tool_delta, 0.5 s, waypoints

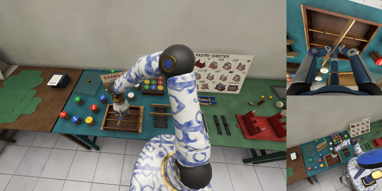R -128 692 354, 1 100 1, -92 0 40, 0, tips 0 -9 146, 5 4 145, -5 4 146. Base. Camera 795, 0 81 58, 100 0 0

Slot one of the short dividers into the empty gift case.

R517566512500500464527t500524484i473484476m527483476 B500500500
